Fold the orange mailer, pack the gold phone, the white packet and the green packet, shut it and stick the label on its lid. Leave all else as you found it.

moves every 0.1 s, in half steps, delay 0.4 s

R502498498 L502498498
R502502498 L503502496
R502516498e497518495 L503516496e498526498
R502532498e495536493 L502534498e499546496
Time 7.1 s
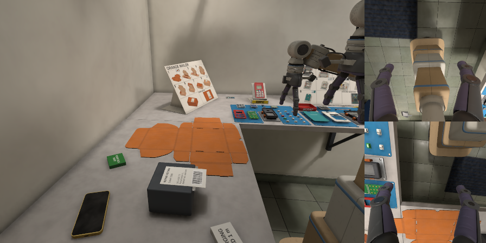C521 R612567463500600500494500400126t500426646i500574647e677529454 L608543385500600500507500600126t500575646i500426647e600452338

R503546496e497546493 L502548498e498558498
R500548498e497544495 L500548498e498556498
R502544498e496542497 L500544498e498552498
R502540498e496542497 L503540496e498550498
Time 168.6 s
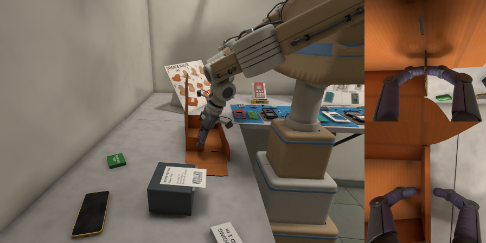C521 R521589479462592511508491599029t500477630i500522631e558512520 L512593424466594505492503400000t500509629i500494630e542505370

R508518487e494486497
R508530500e498498498
R510532500e502508498
R511526498i500502502
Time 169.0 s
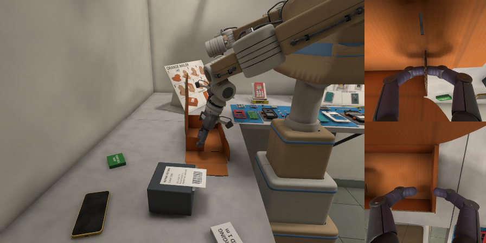C521 R526580473478597495507506600029t500477630i500522631e552500526 L512593424466594505492503400000t500509629i500494630e542505370

R511520496498500498500i500504505
R509510496i500505508
R507502495i500506509 Lt500488492i500520485
R507500497i500506510 Lt500496498i500508496
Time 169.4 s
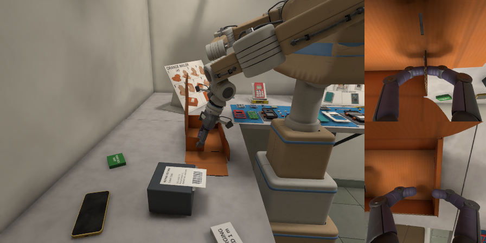C521 R526584473478597495507506600026t500477630i500519625e551498525 L512593424466594505492503400000t500509629i500494630e542505370

Ri500506509 Lt500501500i500499500
Ri500507508 Lt500503500i500497500
Lt500505500i500495500
Ri500508507 Lt500512500i500487500
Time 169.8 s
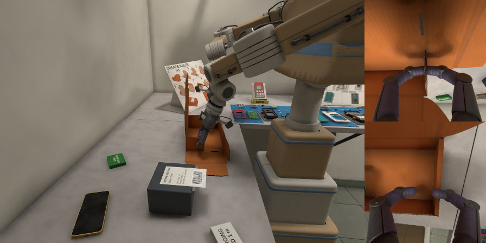C521 R526584473479598495507506600027t500477630i500520627e551498525 L512593424466594505492503400000t500509629i500494630e542505370

Lt500510500
Ri500509507 Lt500505500i500492500
hold
Ri500509507
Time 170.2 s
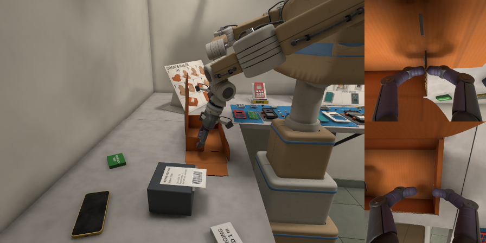C521 R526583473479598495507506600027t500477630i500520630e551498525 L512593424466594505492503400005t500513629i500491630e542505370

Ri500510507 Lt500504501i500495501
L504498501t500514503i500483505
Ri500511507 Lt500518510i500472516
Lt500522515
hold
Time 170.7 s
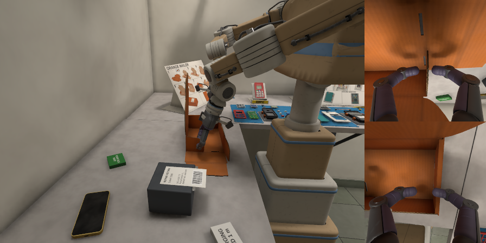C521 R526583473479598495507506600027t500477630i500521630e551498525 L512593424466594505492503400022t500520629i500481630e542505370

Ri500511507
hold
Ri500512507
Lt500502500
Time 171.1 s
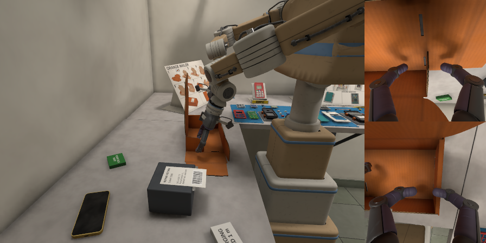C521 R526583472479598495507506600028t500477630i500521630e551498525 L513593424466594505492503400070t500542642i500454645e542505370

hold
L502494500
L504480501
R504510503i500512507 L506464501
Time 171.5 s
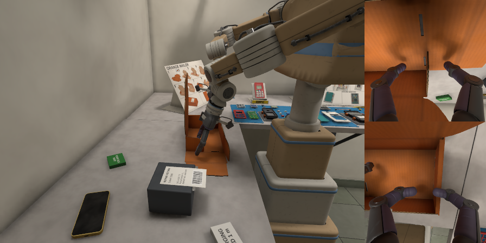C521 R526583472479598495507506600028t500477630i500522630e551498525 L513593424466594505492503400077t500546646i500452646e542505370

R502504502 L512442500
R500494502 L520430500e483460493
R499478504e494480509 L533444496507504495500e486458475
R502464502496504501500t500495500i500514502e491464506 L544470494514510490500e497478453
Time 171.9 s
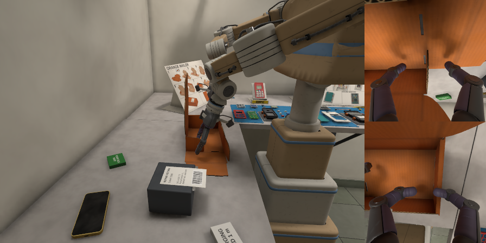C521 R526583472479598496507506600029t500477630i500522630e551498524 L513590424466594506492503400079t500548646i500452646e542504370

R507460495494522499500t500489504i500517506e488458498 L549480491518512489500e507494440
R512466488491540494500t500482513i500519510e488460488 L551482489518512489500
R513470486489550494500t500476515i500513509e489460484 L551482489518512489500
R513472486489552494500t500482511i500505505e490460486 L551482489519512487500
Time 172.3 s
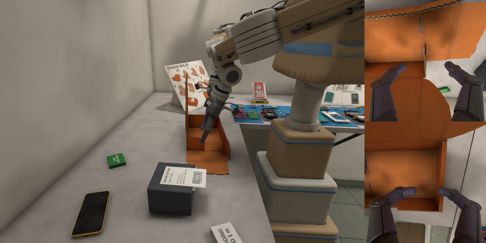C521 R526580473479598495508507599039t500477630i500533637e550496525 L518579423468594510490507401079t500548646i500452646e539497367

R510472488489554494500e491458482 L551482491519512487500
R510474490489552492500e494468487 L548482493518512489500
R510474490489554492500i500499500e496472489 L550482493520512490500
R508478489491552494500e498484491 L546482492518512489500
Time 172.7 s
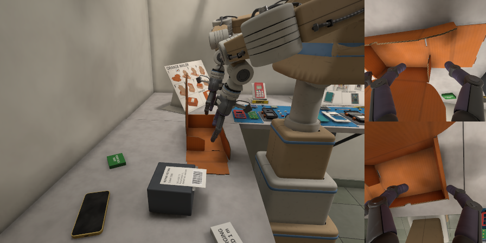C521 R528573470481598494537513592081t500454644i500552646e548487524 L528576422476594525482521404079t500548646i500452646e542497354

R506486489491552494500e498488489 L542484492516510489500
R504490491491552494500e498484489 L538486493514510490500
R500494492491552494500e498490487 L531490496511508494500
R498498491491552492500e500506492 L523492498509506496500
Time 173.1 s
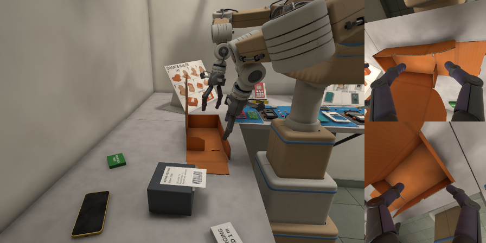C521 R530568468483598494570516570086t500448646i500551647e547479521 L539572420486591540477536410079t500548646i500452646e547498341

R497504493491554492500 L514494501
R495508493491554494500
R491514492491552494500
R489516494493552495500
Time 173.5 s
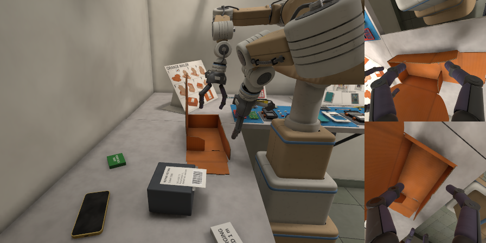C521 R530567465485599493591516537086t500448646i500551647e546476518 L546570419494587549473546415079t500548646i500452646e553498332

R489520494493552493500
R487522493493552493500
R487522493491552494500
R487526493491554494500
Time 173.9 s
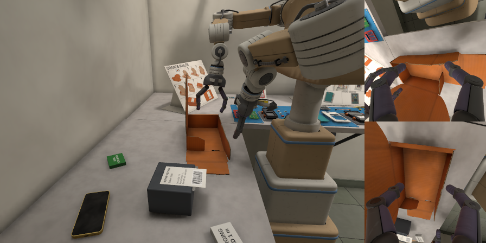C521 R528569463487599493599512498086t500448646i500551647e546480517 L547569419495586550473547416079t500548646i500452646e554498331

R487528495493552495500
R487534493493550495500
R489540494493546495500
R491546496494538497500
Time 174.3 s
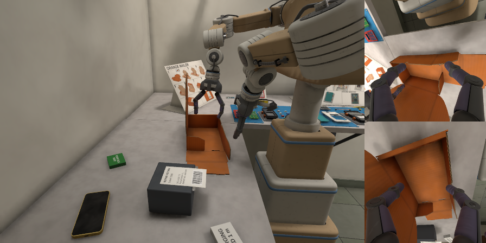C521 R525575462490599492591506460086t500448646i500551647e547486515 L547569419495587550473547416079t500548646i500452646e554498331

R496546501498520500500
R500540502
R502522502
hold
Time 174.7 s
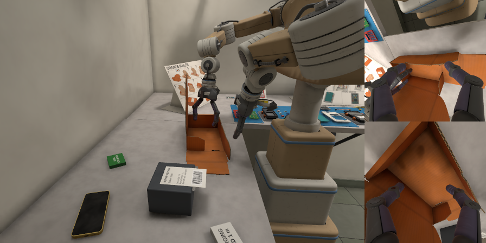C521 R521583460491599490572499430086t500448646i500551647e549493512 L547569419495587550473547416079t500548646i500452646e554498331

hold
hold
R502514509498500500500 L503522507
R501532516498498500500 L504546513500498498500
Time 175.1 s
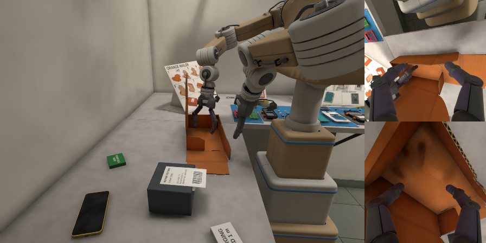C521 R521590460491599491568499426086t500448646i500551647e550498509 L547569419495587550473547416079t500548646i500452646e554498331

R503536515 L503556515
R504528509 L501552514502498500500
R506514503 L482532509502502502500
L461510503499504504500
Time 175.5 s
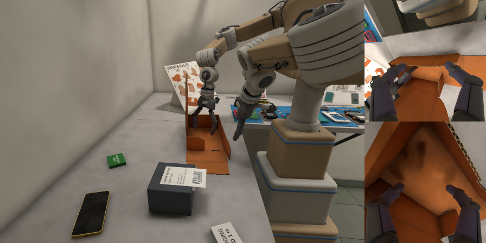C521 R521593461491599490568499426086t500448646i500551647e551499510 L547573420496587550474547416079t500548646i500452646e554499331

L452498505499508504500
L459498513499512504500
Rt500501501 L464498520499514506500
Ri500500501 L469496527499514508500
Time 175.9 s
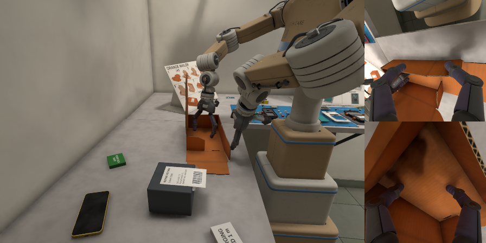C521 R521596462490599490568499427086t500448646i500551646e552502510 L545582422496586551473548416079t500548646i500452646e556506334

L475496534499514508500
L484498540500516508500
L494500544500518508500
L504498545499518506500e480496543
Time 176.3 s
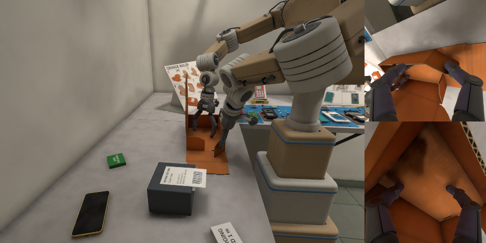C521 R521596462490599490568500427086t500448646i500551646e552502510 L536582424497586550464546419079t500548646i500452646e552505338

L514498543499518506500e482496541
Ri500500502 L521498541499518504500
L526498533499516504500
L529498528502516502500
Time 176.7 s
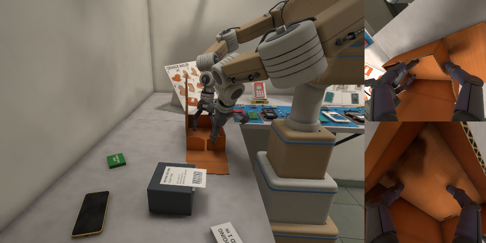C521 R521596462490599490568500427086t500449646i500551646e552501510 L533582432499586551452544424079t500549646i500452646e548505346

L531498520502514502500
L528498513500510502500
L519498508500506500500t500498499
Rt500500501 L506492503
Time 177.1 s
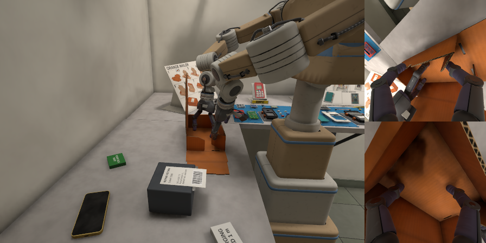C521 R521596462491599490568499427085t500449646i500551647e552501510 L537582440503587550442542430080t500549646i500452646e545505354

L494462497500498500500
Ri500499500 L485436493498494500500i500506496
L465450483493486497500t500500501i500513488
Rt500503500i500497500 L449482470485478493500t500501501i500515485
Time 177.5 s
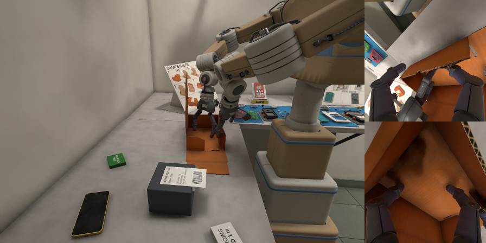C521 R521596462491599490568499427085t500449646i500551647e552501510 L542582443506586550437542435079t500549646i500452646e545505356

Rt500507500i500491500 L448504453481474492500t500499501i500509493
Rt500506500i500492500 L456516441481474492500t500489499i500506502
Rt500504500i500493500 L465522428483472495500t500496499i500502498
Rt500503501i500494501 L472528419482472497500t500493493i500502496
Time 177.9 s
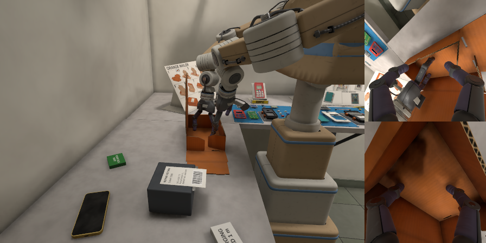C521 R521596462490599490568499427085t500449646i500551647e552501510 L536573440503588547443540429068t500548646i500462639e542500355

Rt500502501i500495501 L477530418480472498500t500492488i500499494e506494477
Ri500496501 L474530420480472496500t500489486i500500498
Ri500497501 L472528421482472497500t500488493i500509496
Rt500502500i500498501 L474530420482474497500t500487497i500520491
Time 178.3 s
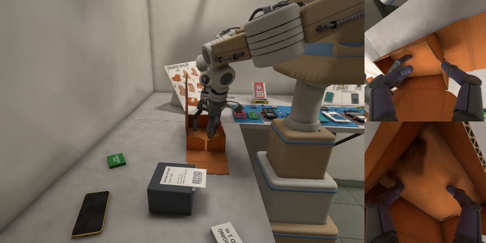C521 R521596462490599490568500427086t500449646i500551646e552501510 L527577426500593536461533414055t500541645i500470635e542497352

Rt500501500 L479526429484476497500t500504502i500499500
L481522437484478497500t500506498
L485518450488482500500t500506498
L490512468492488500500t500500497
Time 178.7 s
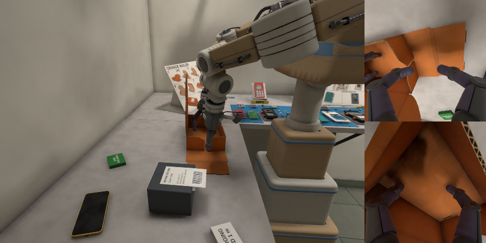C521 R521596462490599490568500427086t500449646i500551646e552501510 L521585408496597523480521404038t500529632i500474629e544497347

L495504483494494499500
hold
Ri500499501
hold
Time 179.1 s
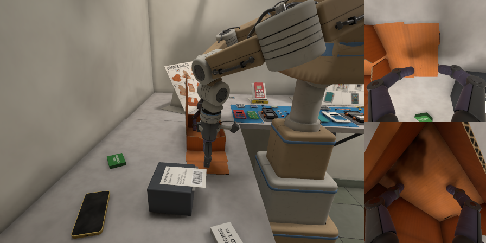C521 R521596462491599490568499427086t500448645i500551646e552501510 L517590395495599513495513401043t500532631i500472630e545497345

L502502502
L502524502500500502500
L502546502
L500548502
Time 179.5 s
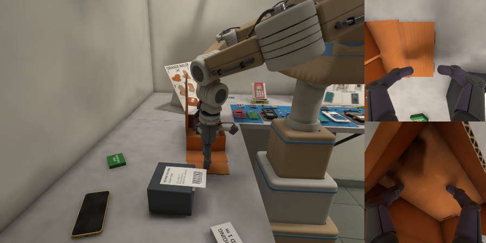C521 R521596462491599490568499427086t500449645i500551646e552501510 L516590393496599511497511401043t500531630i500471630e545498345

L501536506502502500500
R504514499 L503514519512502500500
R503516496 L505498529524500501500
R501516494 L503494525531500500500
